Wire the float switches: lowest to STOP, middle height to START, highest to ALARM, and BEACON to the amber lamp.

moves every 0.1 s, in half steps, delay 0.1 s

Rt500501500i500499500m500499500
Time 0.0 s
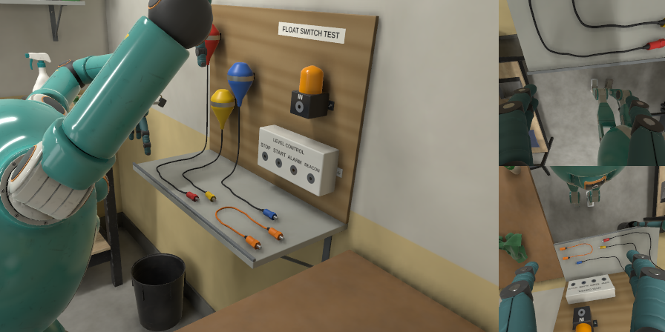C522 R468529476501600500453500589126t500425646i512574647m488574647e474508412 L422603545501600500547500412126t500575645i512426647m488426647e361563584

R502512504t500509500i500491500m500491500
R505530508t500512500i500488500m500488500
R505530508t500511500i500489500m500489500
R502514504t500508499i500490499m500490499
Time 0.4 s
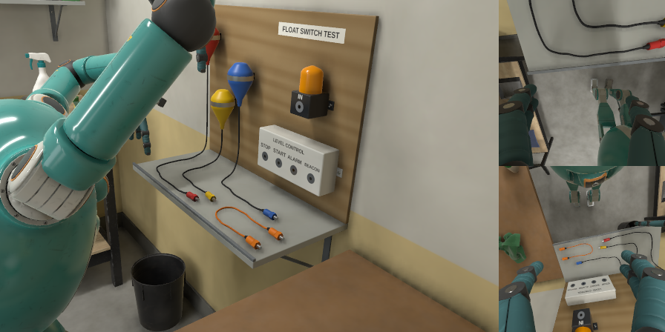C522 R469533477501600500453500589112t500435646i512564647m488564647e475509412 L422603545501600500547500412126t500575645i512426647m488426647e361563584

Rt500507500i500489500m500489500
Rt500506500i500489500m500489500
Rt500506500i500488500m500488500
Rt500507500i500489500m500489500
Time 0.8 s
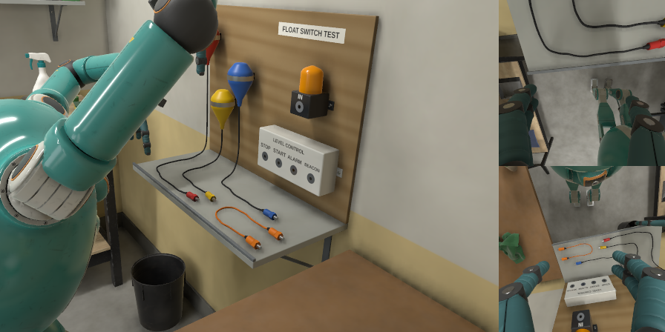C522 R469534478501600500453500589091t500443646i512551647m488551647e476509411 L422603545501600500547500412126t500575645i512426647m488426647e361563584

Rt500508500i500489500m500489500 B501503500
Rt500508500i500488500m500488500 B502509501
Rt500509500i500488500m500488500 B504517503
Rt500509500i500488500m500488500 B505524504
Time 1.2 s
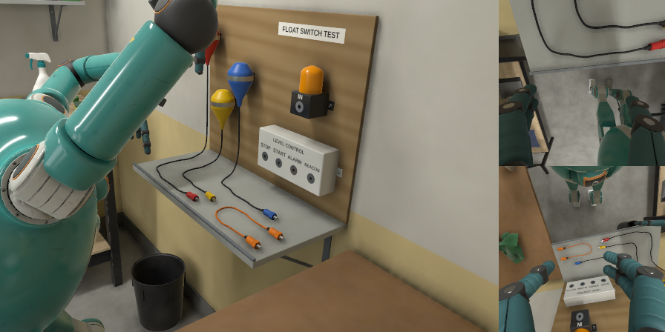C522 R469534478500600501453500588072t500451646i512540647m488540647e476509413 L422603546501600500547500412126t500575645i512426647m488426647e360563586

Rt500509500i500488500m500488500 B506529504
Rt500510500i500495500m500495500 B507530504
Rt500512500i500495500m500495500 B506527504
Rt500512500i500497500m500497500 B505521503
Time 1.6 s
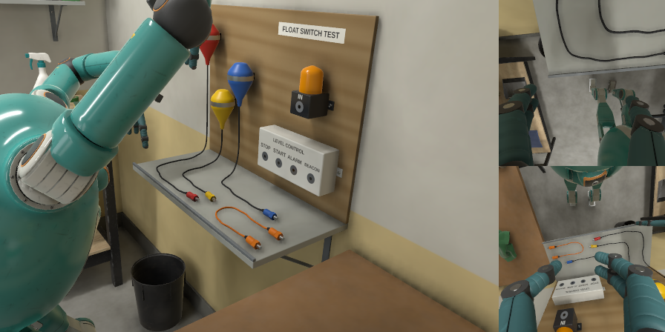C522 R464534493501600500452500588047t500463646i512527647m488527647e473509425 L417603561501600500548500412126t500575645i512426647m488426647e355563597

Rt500505499i500495499m500495499 B503514502
Rt500518494i500484495m500484495
Rt500506499i500496499m500496499
Rt500517495i500489497m500489497
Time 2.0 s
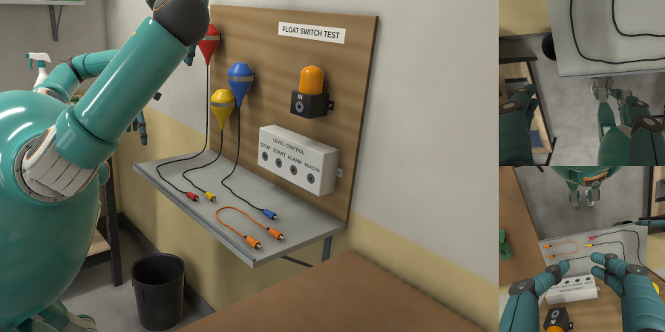C522 R463534499501600500452500588023t500478643i512517645m488517645e471509433 L415603566501600500549500413126t500575645i512426647m488426647e352563603

Rt500495502i500508502m500508502
Rt500494502
hold
hold
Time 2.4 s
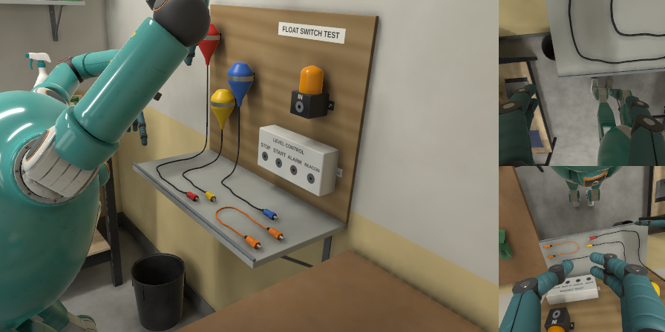C522 R463534498501600500452500588027t500477644i512521646m488521646e472509432 L415603565501600500549500413126t500575645i512426647m488426647e352563603

hold
hold
hold
R502510504500510500500
R503524506502524498500
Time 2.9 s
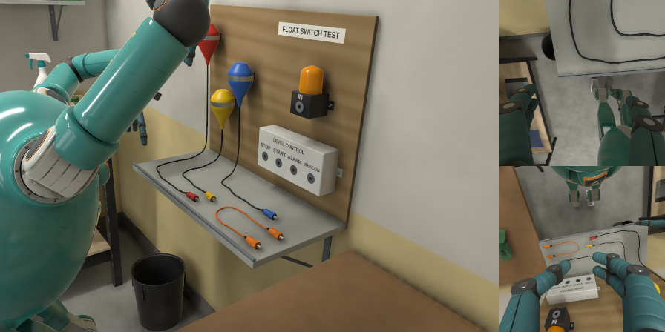C522 R463534498501600500452500588031t500475645i512524646m488524646e472509432 L415603565501600500549500413126t500575645i512426647m488426647e352563603

R507550513502540496500
R510572519501552494500
R515590525499554494500e523522506
R515600527501552494500
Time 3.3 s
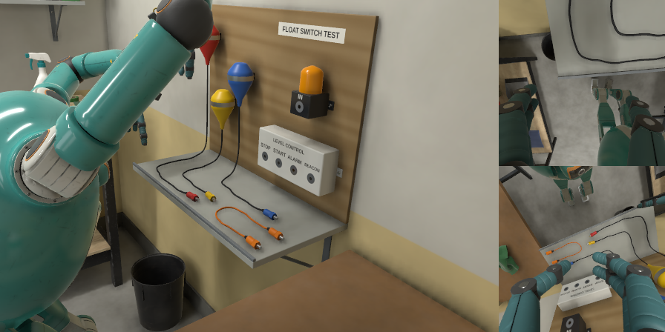C522 R464544501504600501477500597031t500475645i512524646m488524646e473511431 L415603565501600500549500413126t500575645i512426647m488426647e352563603

R515606529501550494500
R515604529500546496500
R515604529500544496500e525536532
R515606529500542496500e526540536
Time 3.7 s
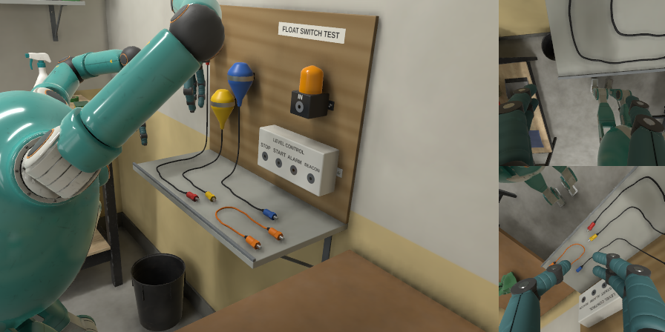C522 R468566507508600499514500599031t500475645i512524646m488524646e478516435 L415603565501600500549500413126t500575645i512426647m488426647e352563603

R515606529500542496500e518536538
R517604528500542496500e510530541
R515606527498544496500
R515604527497546494500
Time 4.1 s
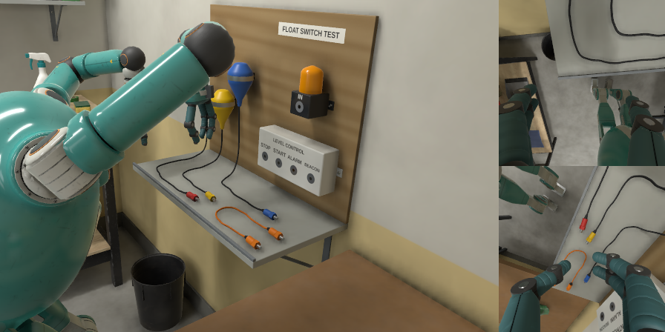C522 R471586513509599496541500591031t500475645i512524646m488524646e482524444 L415603565501600500549500413126t500575645i512426647m488426647e353564603

R517604526497552494500
R515598525497556494500e496536557
R512582517496552496500
R509564511498542496500
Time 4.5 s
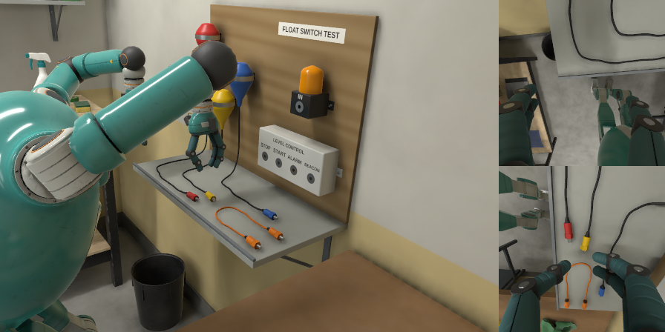C522 R474608518510599489571500571031t500475645i512524646m488524646e483532455 L415603565501600500549500413126t500575645i512426647m488426647e352563603

R507542505500526498500
R502520500500510500500
R500508500500502500500
R500504500
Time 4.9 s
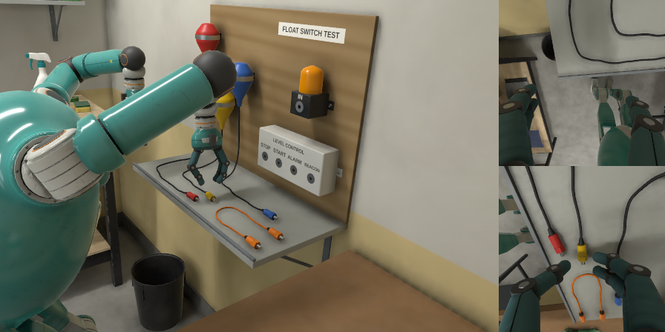C522 R476620520508599485587500550031t500475645i512524646m488524646e483537460 L415603565501600500549500413126t500575645i512426647m488426647e352563603

hold
R500500500500500500500
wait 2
R500506500
R502516500
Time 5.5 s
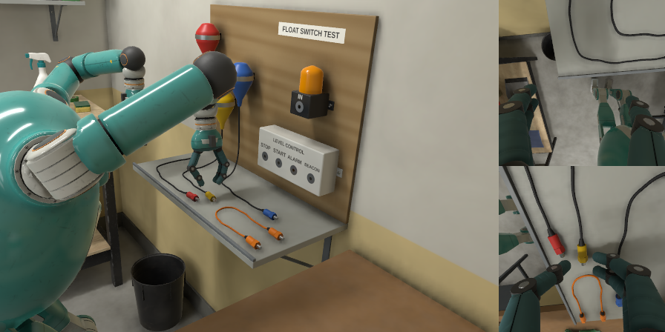C522 R476621520509598485587500550031t500475645i512524646m488524646e483537460 L415603565501600500549500413126t500575645i512426647m488426647e352563603

R502528500500498500500
R502534500
R500534498500498500500
R502530498t500503500i500497500m500497500
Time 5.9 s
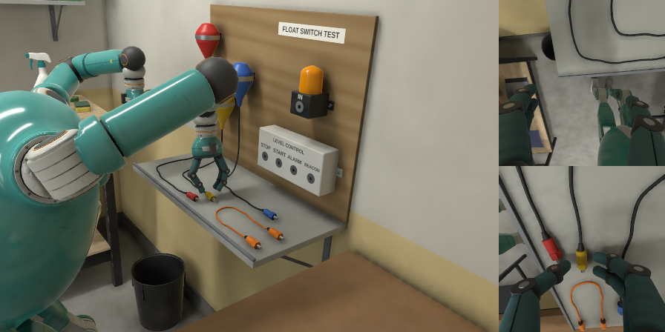C522 R476626520509598485586500550031t500475645i512524646m488524646e484540461 L415603565501600500549500413126t500575645i512426647m488426647e352563603

R502522498t500511500i500489500m500489500e500506504
R500514498e498502504
Rt500505500i500496500m500496500e500500500
R500502500t500508497i500494498m500494498
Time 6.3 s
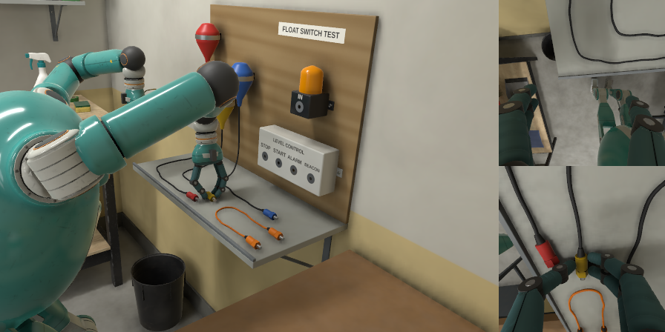C522 R477631520509598485586500551015t500483645i512516646m488516646e484542462 L415603565501600500549500413126t500575645i512426647m488426647e352563603

Rt500520490i500485493m500485493
Rt500530482i500476488m500476488
Rt500530482i500475488m500475488
Ri500475488
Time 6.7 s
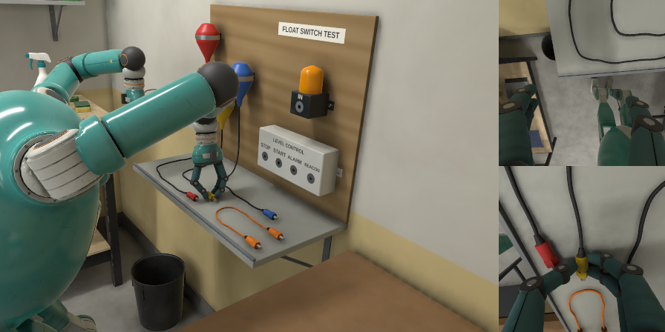C522 R477631520509598485586500551011t500486644i512515645m488514645e484542462 L415603565501600500549500413126t500575645i512426647m488426647e352563603

hold
hold
R500488500500494500500
R502474500500486500500
R508454499500470500500
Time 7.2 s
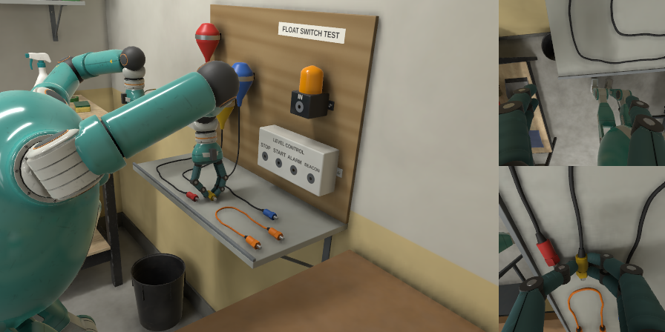C522 R477630520509598485584500554010t500487643i512514645m488514645e484542462 L415603565501600500549500413126t500575645i512426647m488426647e352563603

R512442499500456500500
R518436500500442500500e501470470
R524438500500434500500e505476467
R530446501500430500500e509484467
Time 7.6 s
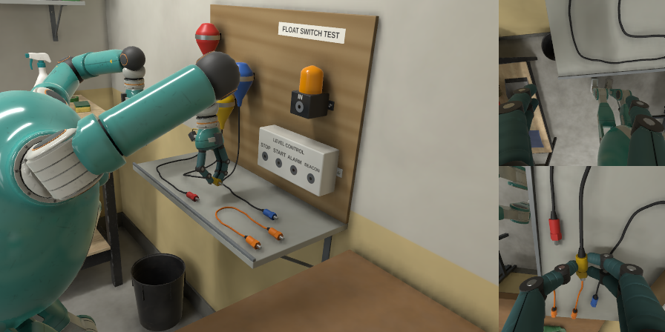C522 R479619520513598489565500576010t500487643i512514645m488514645e484537457 L415603565501600500549500413126t500575645i512426647m488426647e352563603

R536454500500430500500e511490467
R540466502500430500500e515500466
R543472504500428500500e517506468
R543478506500428500500e517510472
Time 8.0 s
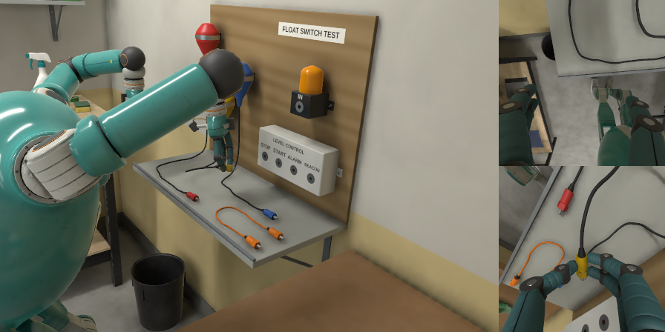C522 R488608520518598498513500599010t500487643i512515645m488514645e487535450 L415603565501600500549500413126t500575645i512426647m488426647e352564603

R543482508500428500500e516512476
R543492512500430500500e516520482
R542494514500436500500e515522488
R538496514500448500500e512520495
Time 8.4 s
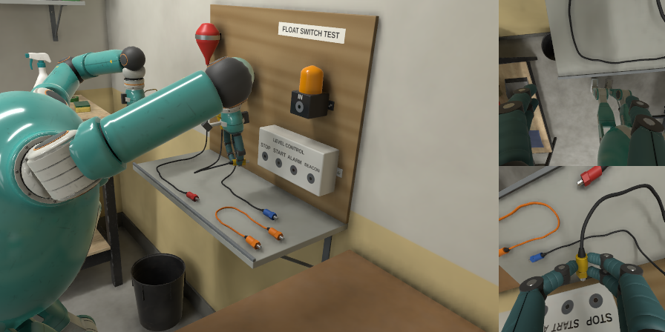C522 R497605522516598507462500592010t500487643i512515645m488514645e490538445 L415603565501600500549500413126t500575645i512426647m488426647e352564603

R530498515500462500500e506514499
R519502512500478500500
R511500509
R505500506
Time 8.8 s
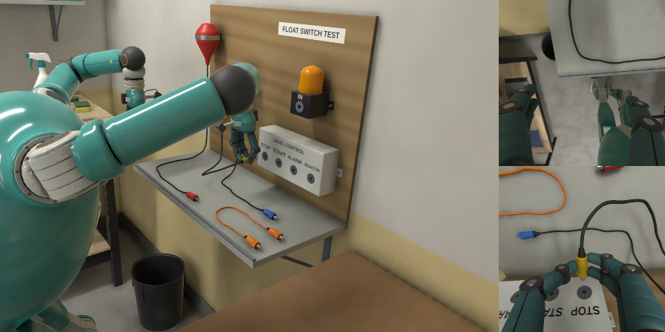C522 R503605525514599510441500581010t500487643i512515645m488514645e492541445 L415603565501600500549500413126t500575645i512426647m488426647e352564603

R502500504500498500500
hold
hold
hold
R513498509t500528484i500474487
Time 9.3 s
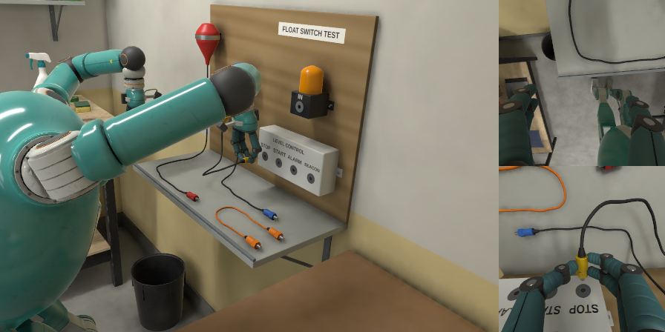C522 R503605526514599510440500580010t500487643i512515645m488514645e492542446 L415603565501600500549500413126t500575645i512426647m488426647e352564603

R526498517502498500500
R526500517
R522500514500498498500
R515500510
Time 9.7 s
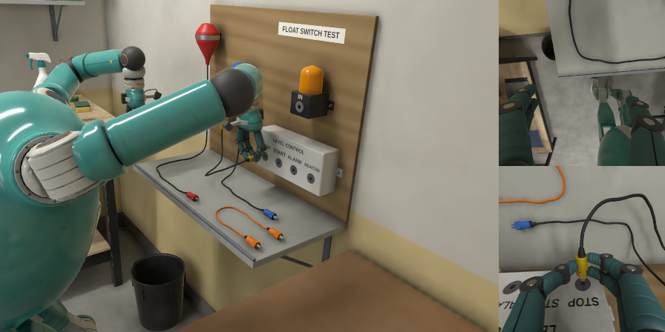C522 R506605528514598511440499580010t500487643i512514645m488514645e492544448 L415603565501600500549500413126t500575645i512426647m488426647e352564603

R511500509
R511500509
R513500509
R517502512
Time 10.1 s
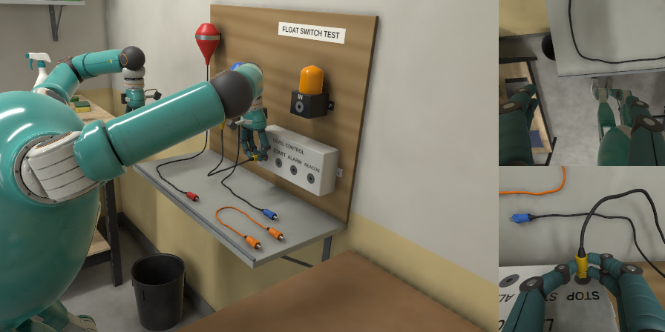C522 R510605530514598510439500579010t500487643i512514645m488514645e491545450 L415603565501600500549500413126t500575645i512426647m488426647e352564603

R520502514
R524502518
R528502519t500529483i500475489
hold
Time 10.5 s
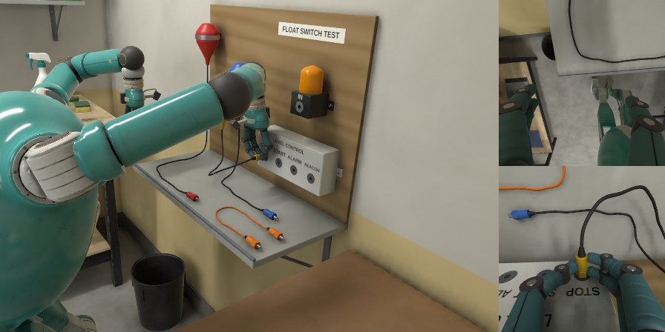C522 R511605532514599510439501579010t500487643i512514645m488513645e491546453 L414603565501600500549500413126t500575645i512426647m488426647e352564603

hold
R513502507
R504502502
R500502498e501490492
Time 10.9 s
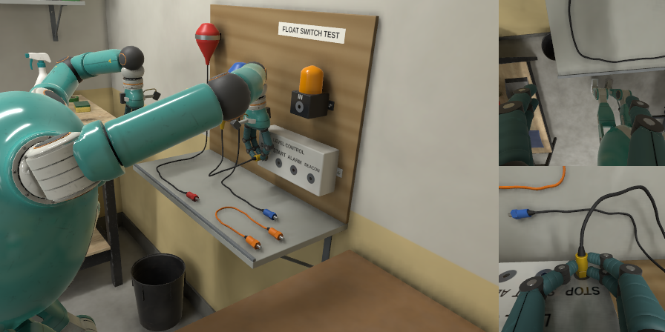C522 R511605532513599510439500579010t500487643i512514646m488513645e491546453 L414603565501600500549500413126t500575645i512426647m488426647e352564603

R498500498e499490490
R498500498
hold
hold
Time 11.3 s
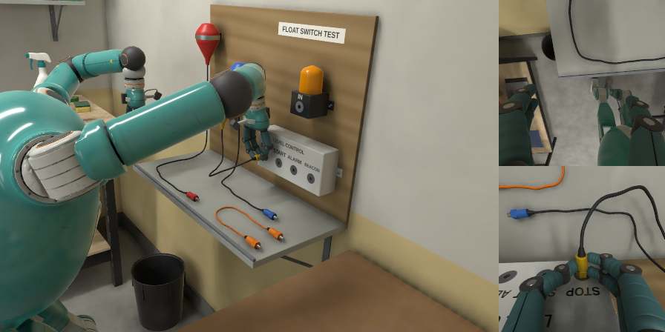C522 R511605532514598511439500579010t500487643i512514646m488513645e491545451 L415603565501600500549500413126t500575645i512426647m488426647e352563603

R500500502t500516493i500487495m500488495
R502500504t500499500i500499500m500499500
Rt500499500i500501500m500501500
Rt500498500i500503500m500503500
R500494498t500498500i500504500m500504500
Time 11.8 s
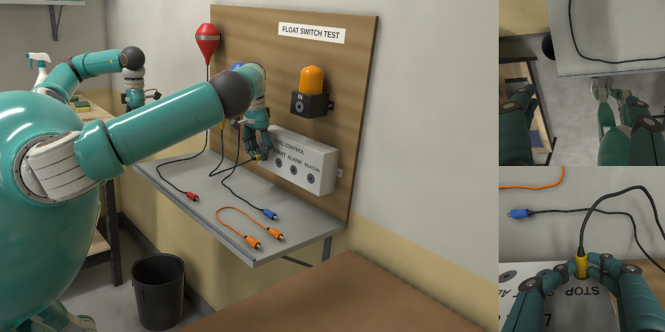C522 R511605532514598511439500579013t500484644i512515646m488514646e491545452 L415603565501600500549500413126t500575645i512426647m488426647e352563603

R493484493500502500500t500498500
R482472484500510500500i500503500
R477468474500520500500t500495500i500504500m500504500
R478474462500538500500t500494501i500505500m500505501
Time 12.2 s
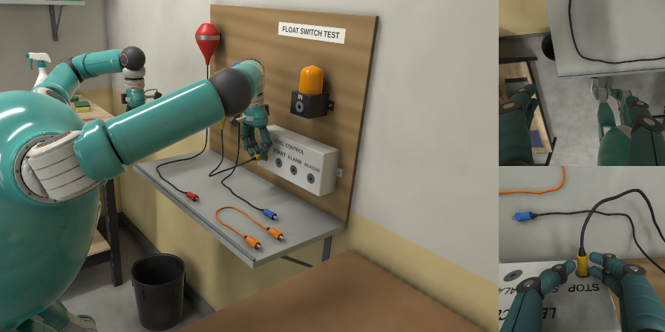C522 R510601530515598510442500581019t500482644i512519646m488518646e491543450 L415603565501600500549500413126t500575645i512426647m488426647e352563603

R483486451500554502500t500494501m500505501e497468468
R494498446500566502500
R504508443500572500500
R514520440498574500500m500501500
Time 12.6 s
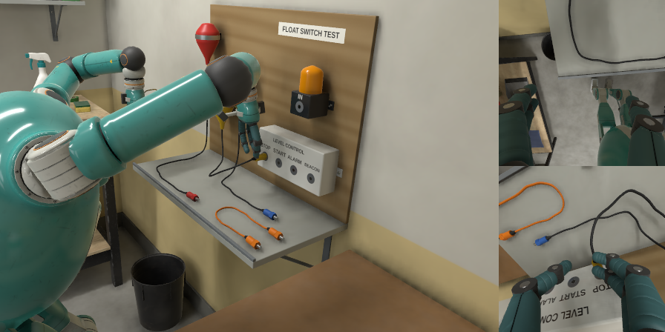C522 R506598520517598505475500597030t500476645i512524646m488523647e491537443 L415603565501600500549500413126t500575645i512426647m488426647e352564603

R522530439498574502500e505496471
R528538443500574502500
R529544447500574500500
R527552453498572500500
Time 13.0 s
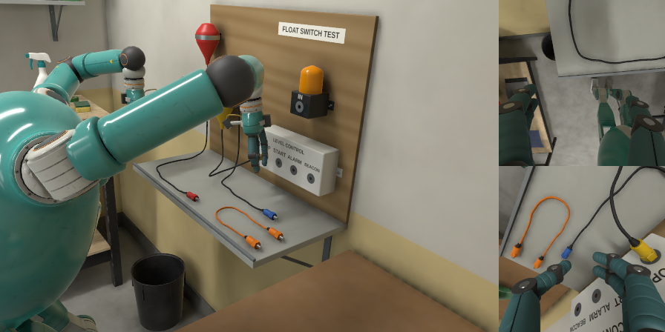C522 R511604508517598495529500596031t500476645i512524646m488524647e492536437 L415603565501600500549500413126t500575645i512426647m488426647e352563603

R524556461498568500500
R519554472500554500500e508516499
R514546482500538500500
R507532491500522500500
